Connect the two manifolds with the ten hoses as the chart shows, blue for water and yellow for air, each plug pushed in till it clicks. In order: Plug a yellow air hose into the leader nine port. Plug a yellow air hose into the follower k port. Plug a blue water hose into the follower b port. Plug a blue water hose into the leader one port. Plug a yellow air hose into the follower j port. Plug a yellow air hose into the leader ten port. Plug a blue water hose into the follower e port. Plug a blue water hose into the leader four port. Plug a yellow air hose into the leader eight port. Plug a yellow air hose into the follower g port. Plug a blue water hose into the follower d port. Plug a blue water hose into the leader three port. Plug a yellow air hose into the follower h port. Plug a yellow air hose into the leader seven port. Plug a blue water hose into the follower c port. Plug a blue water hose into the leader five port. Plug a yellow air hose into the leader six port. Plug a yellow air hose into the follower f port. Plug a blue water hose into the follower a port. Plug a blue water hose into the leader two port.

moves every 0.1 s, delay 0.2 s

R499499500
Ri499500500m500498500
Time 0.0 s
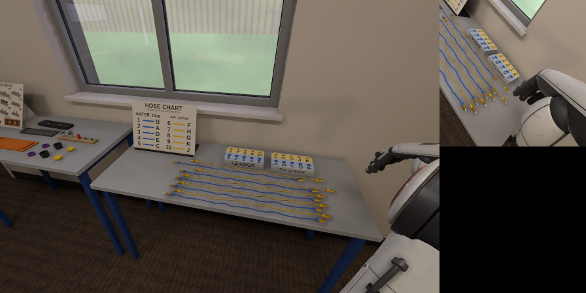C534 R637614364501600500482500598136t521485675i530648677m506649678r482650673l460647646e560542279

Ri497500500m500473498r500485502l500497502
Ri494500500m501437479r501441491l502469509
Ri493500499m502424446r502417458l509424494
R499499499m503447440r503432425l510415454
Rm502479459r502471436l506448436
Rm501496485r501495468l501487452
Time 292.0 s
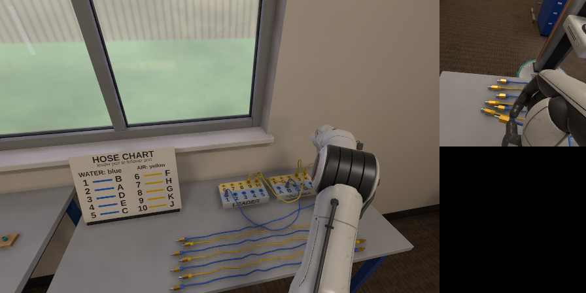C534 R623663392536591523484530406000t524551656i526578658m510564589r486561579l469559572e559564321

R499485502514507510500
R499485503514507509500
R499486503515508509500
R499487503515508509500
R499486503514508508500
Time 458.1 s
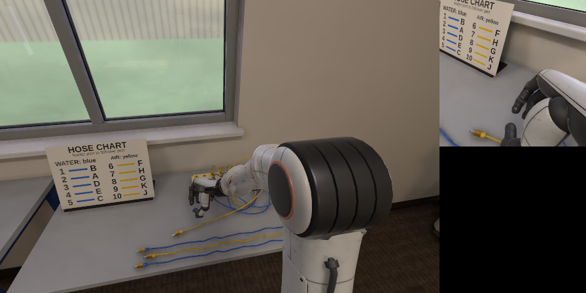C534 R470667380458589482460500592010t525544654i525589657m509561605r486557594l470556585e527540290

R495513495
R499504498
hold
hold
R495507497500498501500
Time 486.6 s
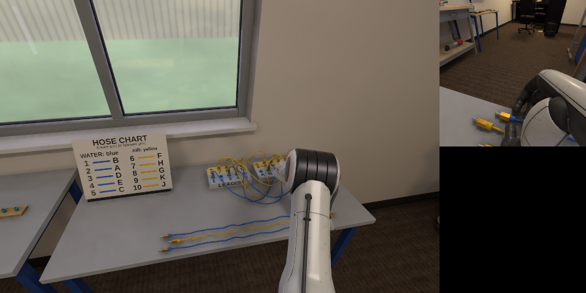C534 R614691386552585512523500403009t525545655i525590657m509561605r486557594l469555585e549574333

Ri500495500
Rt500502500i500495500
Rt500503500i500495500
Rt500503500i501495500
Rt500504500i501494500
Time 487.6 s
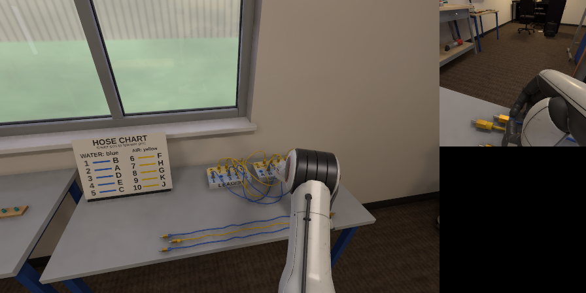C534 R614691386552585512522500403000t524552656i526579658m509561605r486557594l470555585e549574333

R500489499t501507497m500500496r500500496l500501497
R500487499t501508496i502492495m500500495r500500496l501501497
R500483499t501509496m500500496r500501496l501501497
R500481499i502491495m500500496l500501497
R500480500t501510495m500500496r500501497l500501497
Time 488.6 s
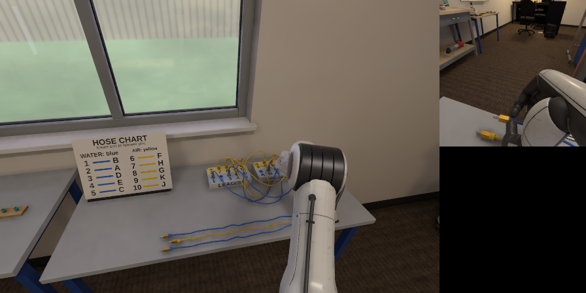C534 R614678386551585512523500403000t524552656i526578658m509563593r486559583l469558575e548567328

hold
R499496500
R498486501501501501500
R498477503504502503500
R498474505508504506500t501513494i502488493m500500499r500502499
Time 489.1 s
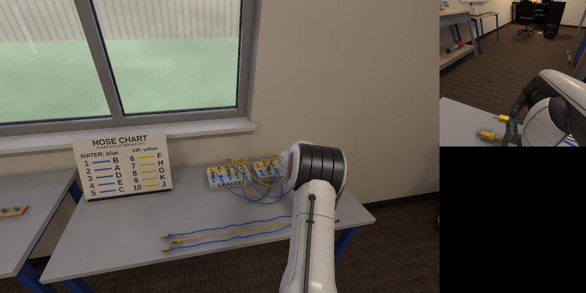C534 R614678386552585512522500403000t524552656i526579658m509564590r485560580l469559573e548568328

R498477505512506508500t501512494
R497479506514507509500
R497480506513507510500t502515493i503486492
R497480506513507510500t502517491i503484490
R497481507514507510500t502519490i503482489
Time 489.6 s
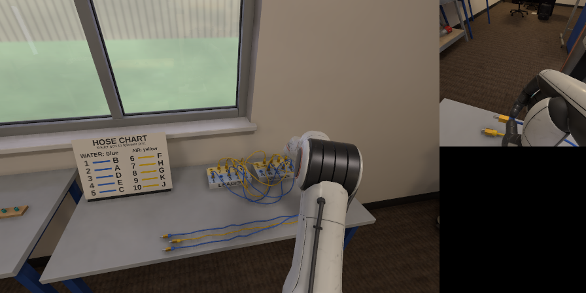C534 R612667390544587522513518403000t524552656i526578658m509564589r486561579l469559572e549560320

R496482507514507510500
R496482507514507510500t503520489i504481488m500500501r500500501
R496483507514506510500l501500501
R496483508514506510500i504480487m500499501r500499501
R495484509514507510500t503521488
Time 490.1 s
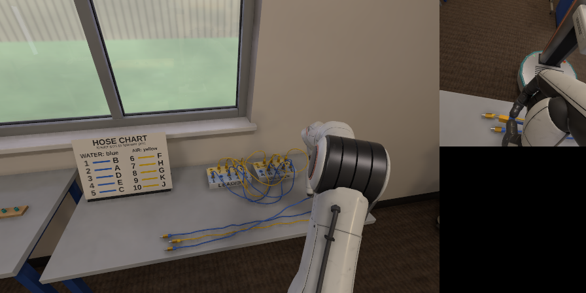C534 R609657395532586539494543410000t524552656i526579658m509564589r486561580l469559572e550553311

R495485509514507510500t503522488i504479486
R494487510513506510500
R494488511513507511500
R494489512514507511500t503523487i505478485m500501499r500501499l500500499
R494490512514507510500
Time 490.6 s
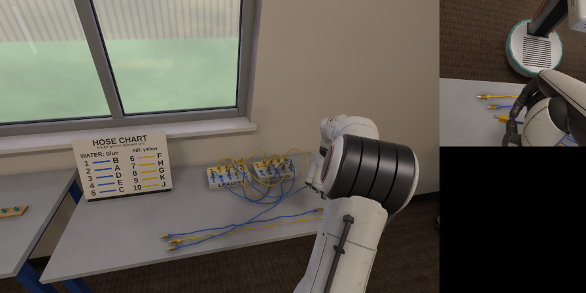C534 R607650401524580555476560423000t524552656i526579658m509563590r486560581l469559573e552548303

R492492513513507510500
R492493514513508511500
R492494514513508511500
R492495514512508511500
R492496515512508511500
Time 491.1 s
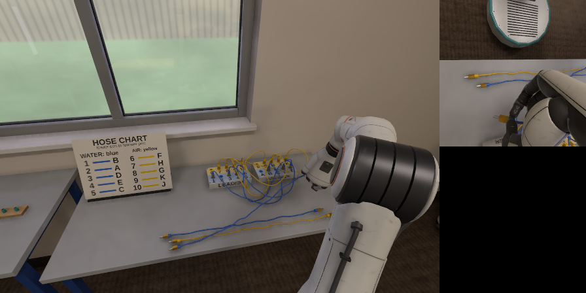C534 R602644410519568571451569447000t524552656i526579658m509564589r486561580l468559572e553546299

R492497516512509511500
R491498516511509511500
R491499515510509511500
R491499515510510511500
R491499516510511511500
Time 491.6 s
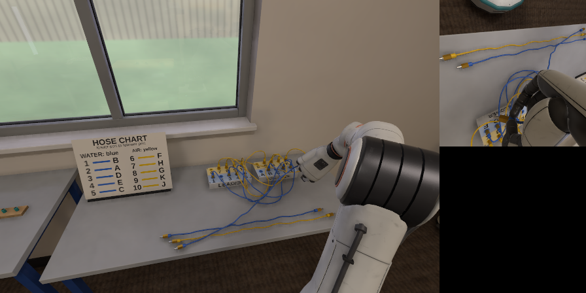C534 R598641420520556580430565472000t524552656i526579658m509564589r486561580l468559572e554546298

R491500516510511511500
R491500517509511511500
R490501517509511510500
R489500518508511510500
R489500518508512511500
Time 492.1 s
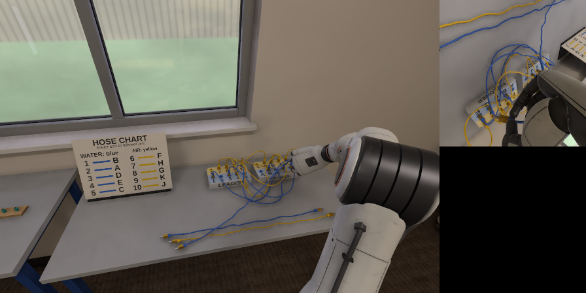C534 R594640429526548584415553496000t524552656i526579658m509564589r486561580l468559572e554547299

R489499519508512511500
R489501520507512510500
R488502520506513510500
R488502521505513511500
R487501522505512511500
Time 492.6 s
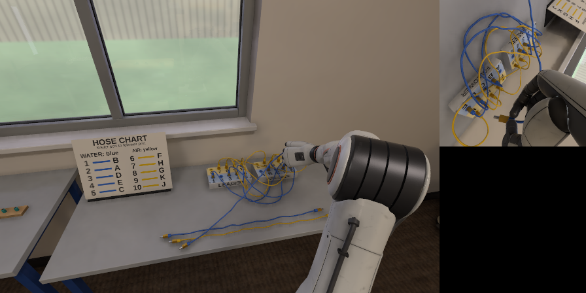C534 R589640441538542582409532525000t524552656i526579658m509564589r486561580l468559572e553548302

R486503524505513511500
R486505524504513511500
R486507525503513511500
R486511525502512511500
R486516524502512512500
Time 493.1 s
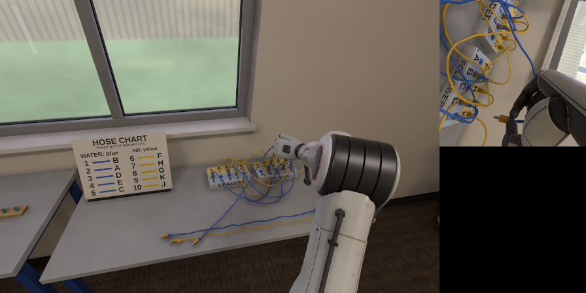C534 R584642454548546574414509550000t524552656i526579658m509564589r486561580l468559572e550552309

R488520522501511511500
R492522514500507506500
R494519507500503503500
R497511501
Rr499500499
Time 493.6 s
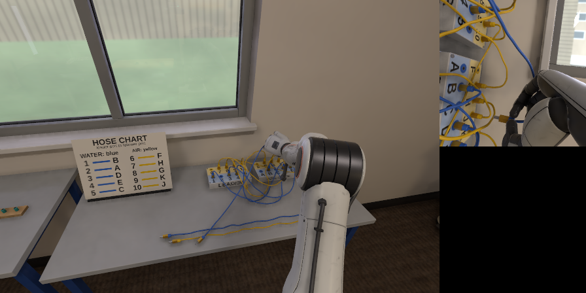C534 R579650465553555565425494566000t524552656i526579658m509564589r486561580l468559572e548559320

R499499499t503519490i504481489m500500499r499501498l501501499
Rt502515493i503485492m500501498l500501498
Rt502512494i503488493m500500498l500501499
Rm500500499
Rm500499501l501499501
